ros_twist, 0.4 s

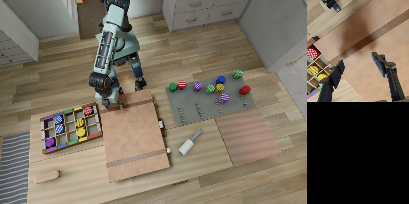R 518 -175 246, 5 -3 -100, 51 86 0, 78. Base. Camera 908 -104 1116, -34 16 -93, 43 90 -1

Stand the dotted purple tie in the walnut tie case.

twist: {linear: {x: 0.012, y: 0.240, z: -0.016}, angular: {x: -0.01, y: -0.05, z: 0.42}}
gripper: {position: 0.078}
cmd_vel: {linear: {x: 0.000, y: 0.000}, angular: {z: 0.000}}
